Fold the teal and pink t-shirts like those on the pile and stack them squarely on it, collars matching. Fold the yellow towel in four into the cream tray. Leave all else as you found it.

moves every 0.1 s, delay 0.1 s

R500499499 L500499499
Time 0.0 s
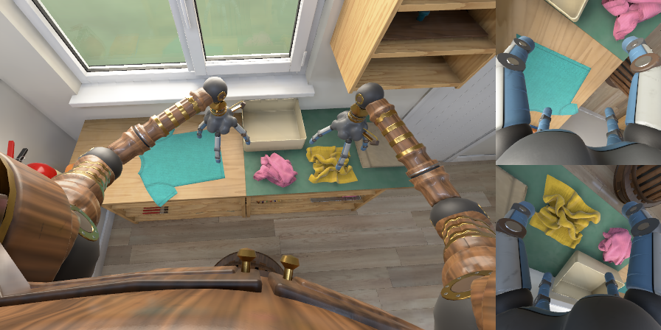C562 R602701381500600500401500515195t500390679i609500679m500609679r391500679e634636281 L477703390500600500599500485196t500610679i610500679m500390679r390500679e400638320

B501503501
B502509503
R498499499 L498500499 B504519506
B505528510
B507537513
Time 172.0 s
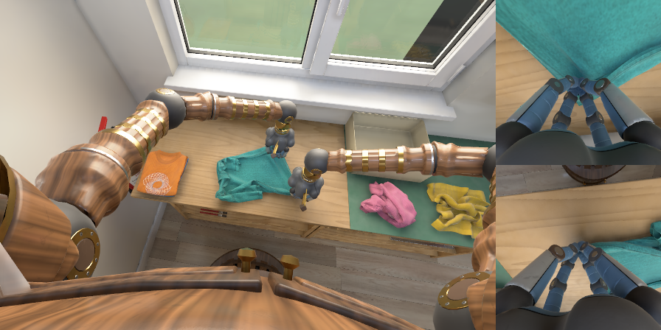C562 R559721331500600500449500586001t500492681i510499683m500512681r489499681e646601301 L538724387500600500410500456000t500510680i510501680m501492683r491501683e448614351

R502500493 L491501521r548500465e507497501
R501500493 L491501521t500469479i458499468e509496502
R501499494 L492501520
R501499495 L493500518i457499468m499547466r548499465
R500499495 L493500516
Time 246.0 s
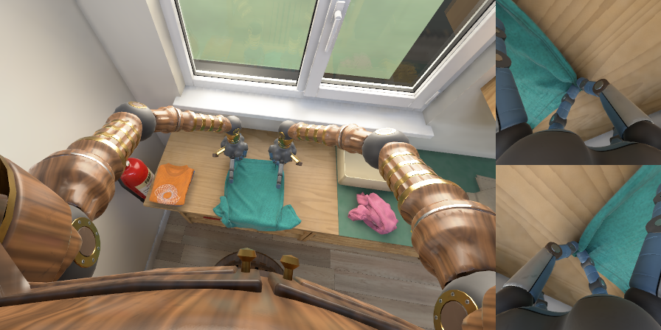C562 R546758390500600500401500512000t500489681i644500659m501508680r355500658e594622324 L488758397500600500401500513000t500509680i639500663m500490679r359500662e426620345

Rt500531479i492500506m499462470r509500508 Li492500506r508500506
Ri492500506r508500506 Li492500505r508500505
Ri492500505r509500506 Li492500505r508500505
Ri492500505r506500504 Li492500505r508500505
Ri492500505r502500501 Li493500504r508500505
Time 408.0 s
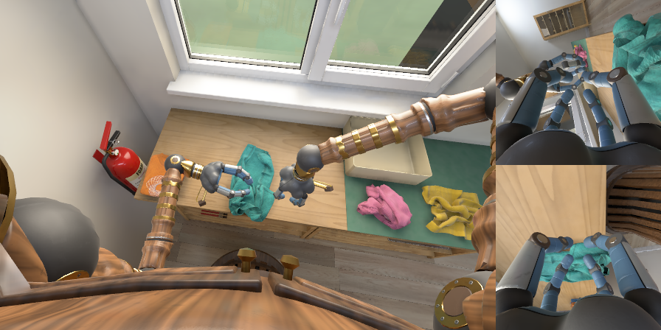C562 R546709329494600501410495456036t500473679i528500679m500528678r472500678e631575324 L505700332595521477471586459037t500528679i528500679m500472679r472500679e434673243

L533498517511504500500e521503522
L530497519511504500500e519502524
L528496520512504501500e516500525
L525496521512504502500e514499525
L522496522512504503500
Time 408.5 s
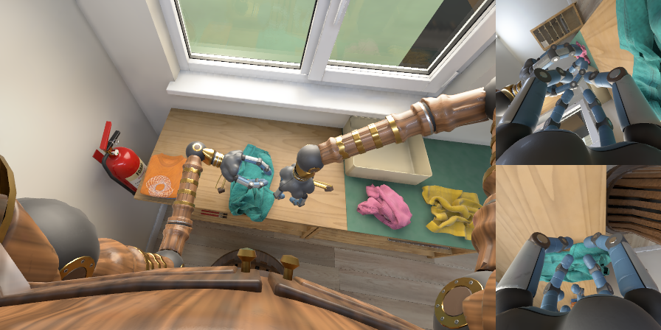C562 R545709329494600501410495456036t500473679i528500679m500528678r472500678e631575324 L524699344593528475468593483037t500528679i528500679m500472679r472500679e446674258

L518497523513504503500
L515497523514504504500
L512498524514504504500e504496527
L509499525513504505500e499495529
L504501530515505507500e497494533
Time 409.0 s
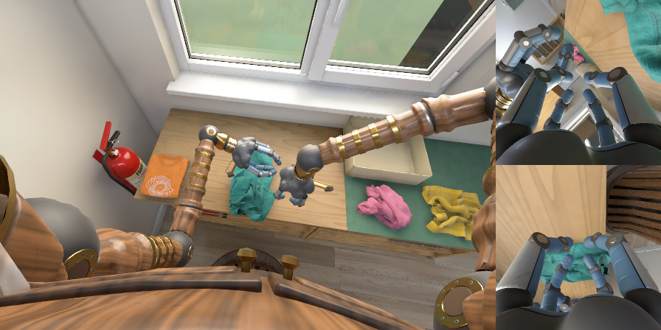C562 R545709328494600501410495456036t500473679i528500679m500528678r472500678e631575324 L531698356589539475462592507037t500528679i528500679m500472679r472500679e450672271

L500502532517506508500e495493535
L496503529514505508500e494493530
L493505525513505508500e492493526
L488506525513505509500e489492526
L483507525513505510500e487491525
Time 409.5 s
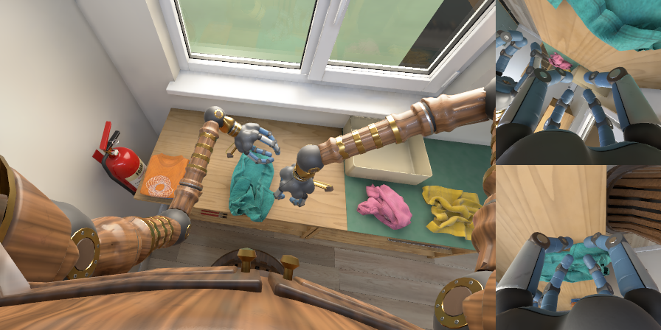C562 R545709328494600501410495456036t500473679i528500679m500528678r472500678e631574323 L529701371580557478452581534037t500528679i528500679m500472679r472500679e447669284

L480509525512505510500e486490524
L478510524511505511500e484490525
L482509521510505513500e483489525
L491506517509505514500e485487526
L503503512507504514500e489486527
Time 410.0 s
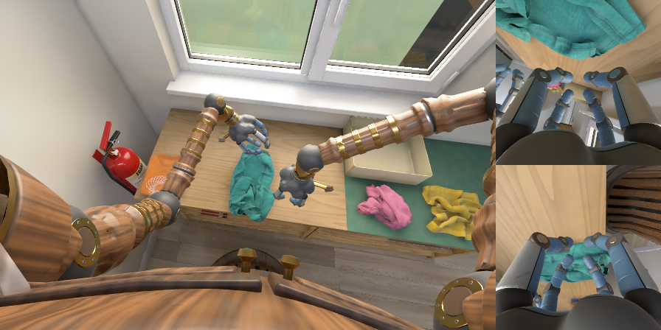C562 R546709328494600501410495456036t500473679i528500679m500528678r472500678e631575323 L519707385563576485441560554037t500528679i528500679m500472679r472500679e439664297

L512501507505502514500e493485528
L515500505505501514500e495484528
L515500503505501513500e496483528
L513502502506501512500e496483527
L509504502507500512500e496483525
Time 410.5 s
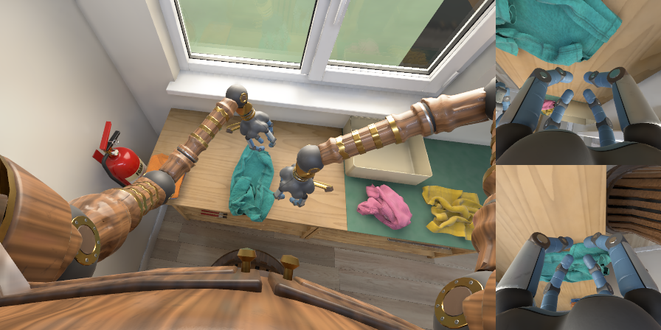C562 R545709328494600501410495456036t500473679i528500679m500528678r472500678e631575323 L525710390538592492430534562037t500528679i528500679m500472679r472500679e434655313

L506505502507500512500e496482524
L503506502507500512500e497482524
L500507502507500511500e497482523
L498507502508500510500e496481521
L496506503508500509500e495480521
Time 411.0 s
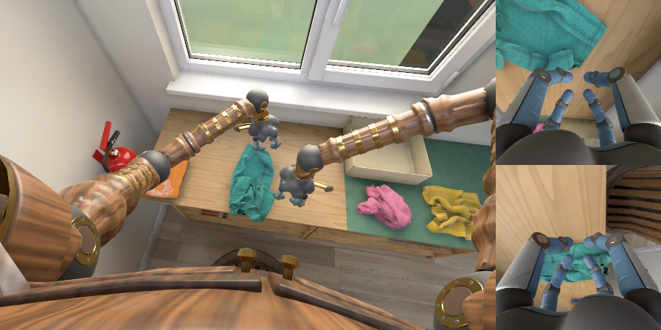C562 R545709328494600501410495456036t500473679i528500679m500528678r472500678e631575323 L526714392518598504425511565037t500528679i528500679m500472679r472500679e431647323

L497502503508501507500e495480521
L499497503507503504500e493479520
L501492500506504501500e491478519
L503489498505505499500e490478517
L504489495503505498500e490479516
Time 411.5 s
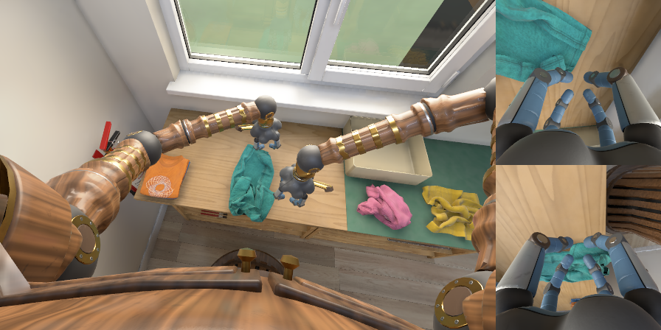C562 R545710328494600501410495456036t500473679i528500679m500528678r472500678e631575323 L526713393510598518428495570037t500528679i528500679m500472679r472500679e425634335

L503489492501505497500e489479515
L501490490501506498500e488478514
L499492489501506498500e489478513
L497494487500505498500e489479511
L495495486499504498500e489480510
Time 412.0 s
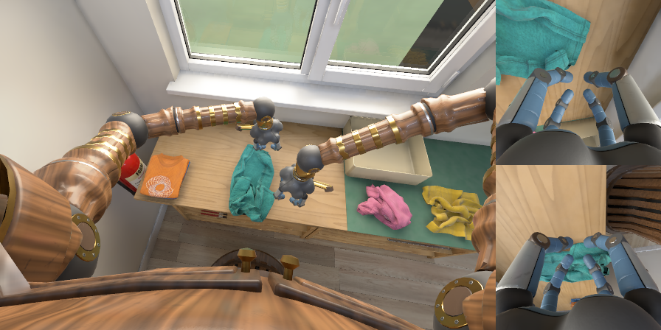C562 R545709328494600501410495456036t500473679i528500679m500528678r472500678e631575323 L527708388516597520435495576037t500528679i528500679m500472679r472500679e418623342

L493497485498504499500e490480510
L491498485498504499500e490480509
L490498485498503499500e490480508
L488500484497503500500e491481507
L487501484497503500500e492482507
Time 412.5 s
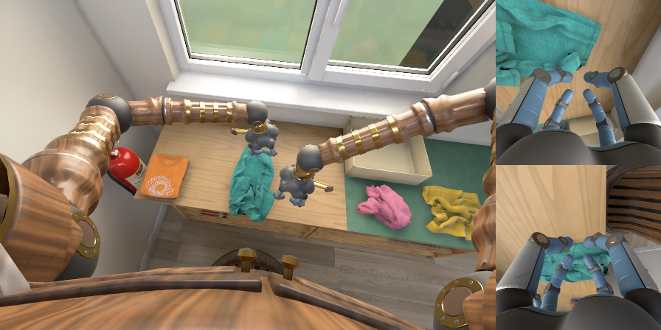C562 R545709328494600501410495456036t500473679i528500679m500528678r472500678e631575323 L522708380518597516441498580037t500528679i528500679m500472679r472500679e411612346

L486501484497502500500e492482506
L485501484497502501500e492483505
L485501484497502501500e493483505
L485502484497501501500e493484504
L484502485497501501500e493484504
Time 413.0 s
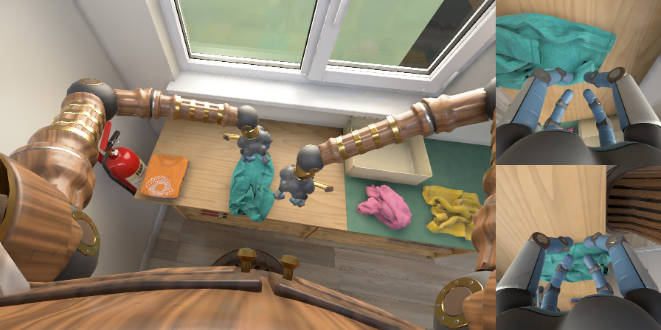C562 R545709328494600501410495456036t500473679i528500679m500528678r472500678e631575323 L514709371518598510443502582037t500528679i528500679m500472679r472500679e406602348

L484502486497501501500e494486503
L484501486496500501500e494486503
L485501487496500501500e495486503
L486501487497500501500e496488502
L486501487498500501500e496488502
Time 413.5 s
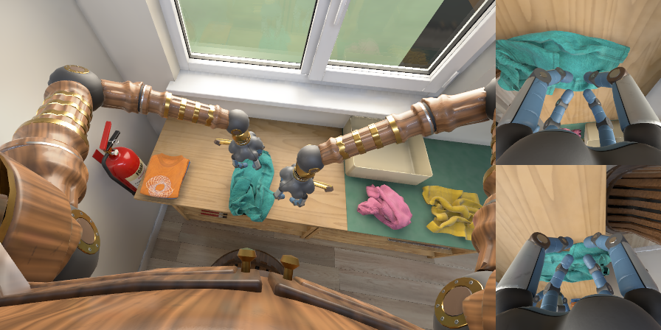C562 R545709328494600501410495456036t500473679i528500679m500528678r472500678e632575323 L507710365517598505444506582037t500528679i528500679m500472679r472500679e402596349

L486501488497500501500e497489502
L487501489497500501500e497490502
L488500491498500501500e498490502
L489501491498500501500e498493501
L491500492498499501500e498493501
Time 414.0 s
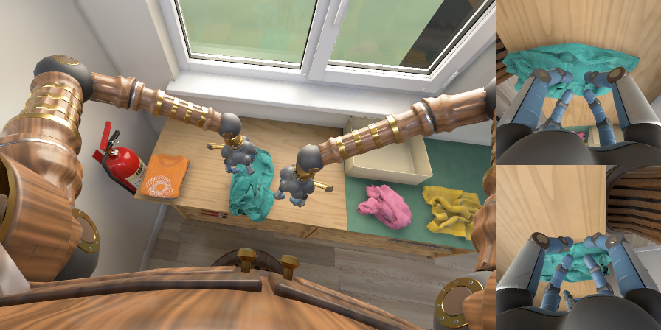C562 R546709328494600501410495456036t500473679i528500679m500528678r472500678e632574323 L499711359515599501443508582037t500528679i528500679m500472679r472500679e398589350

L492500492e499494501
L492500493499500501500e499495501
L494500495498500501500e500497501
L495499496e500496501
L496499497e501497501
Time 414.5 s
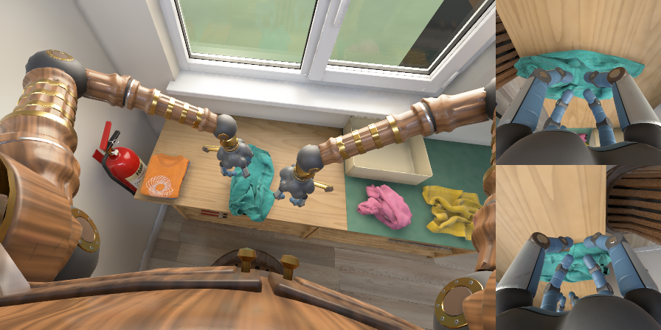C562 R546709328494600501410495456036t500473679i528500679m500528678r472500678e632575323 L495711356514599498442510581037t500528679i528500679m500472679r472500679e397586350

L498500497e501499501
L499500497
hold
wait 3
L501499499
hold
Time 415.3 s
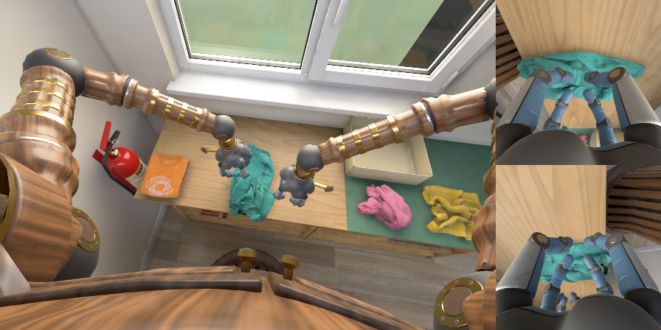C562 R546709328494600501410495456036t500473679i528500679m500528678r472500678e632574323 L494711355514599498442510581037t500528679i528500679m500472679r472500679e397585350

hold
R496501501501499500500e499505500 L502500498
R492503503501498501500e500512498 L504501498500500501500
R489506504500497500500e498517499 L505503498
R488508505500496500500e492515503 L506505499500500501500
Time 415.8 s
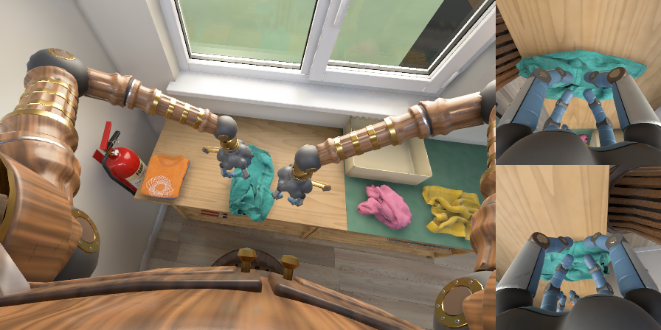C562 R543710329493600501411494455036t500473679i528500679m500528678r472500678e632577323 L496712355513599498442509581037t500528679i528500679m500472679r472500679e398586350

R486508507501496500500e487511507 L506506499
R486510507501495500500 L506507498500500502500
R487511506501495500500 L506508498
R488512505501495500500 L505509498501499502500
R491513503500495500500 L504510498
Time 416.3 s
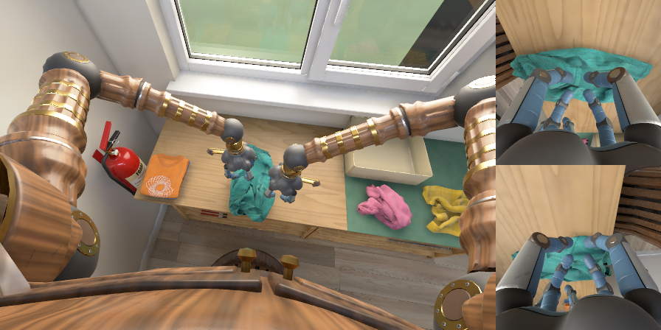C562 R535717334493600501416495446036t500473679i528500679m500528678r472500678e623585327 L499716355510599498441508581037t500528679i528500679m500472679r472500679e404590352

R494513502500495500500 L504510498501500501500
R496513501501497500500 L503511499
R497514501 L502512499500500502500
R498516501500500499500e496519496 L501514499
R499517500e498526492 L501515499501500501500
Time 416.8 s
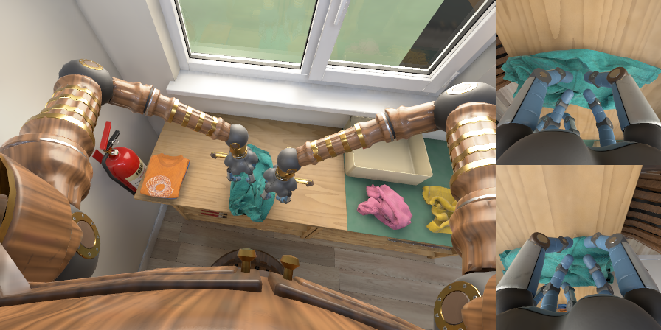C562 R533725335494600501419496442036t500473679i528500679m500528678r472500678e619592327 L500724355507600498441506581037t500528679i528500679m500472679r472500679e409595352

R499517499500500499500e498523493 L501515498501500501500
R499515499 L501514498
R499512500501500499500 L500511499500500501500
R500509499 L500508499
R500504499500500499500 L500504499
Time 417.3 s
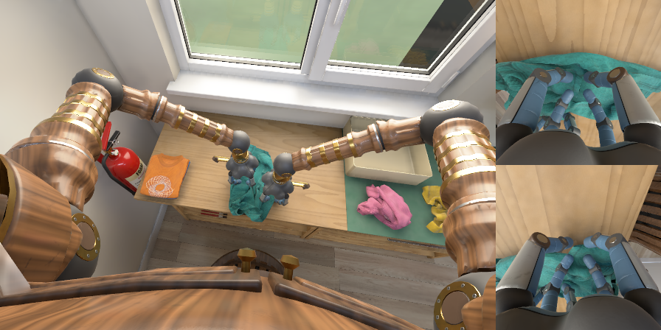C562 R532733335496600501419497442036t500473679i528500679m500528678r472500678e618599325 L500730355506600498441505581037t500528679i528500679m500472679r472500679e411599352

L500501499
Rm500500501r500500501
hold
Rt500502500i497500500m500498501r501500501 Lt500498500i498500500m500502500r503500500
R500501498t500504500i495500500m500495500r505500500 Lt500496500i495500500m500505500r505500500
Rt500504500i495500500m500495500 L500500498t500496500r506500500
Rt500504500i495500500m500495500r505500500 Lt500496500i495500500m500505500r506500499
